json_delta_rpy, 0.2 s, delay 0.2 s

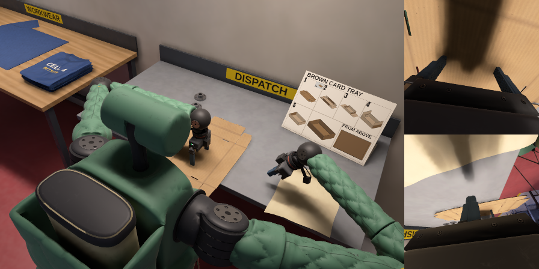R 565 -206 69, -2 57 -82, -100 -3 0, 0. L 534 123 15, 0 0 -100, 100 3 0, 110. Base. Camera -354 -452 1054, 64 41 -65, 55 -83 2

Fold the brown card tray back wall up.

{"left": {"position": {"x": 8.7, "y": -7.6, "z": 0.0}}, "base": {"forward": -8.6, "left": 8.0, "turn_left": 0.0}}
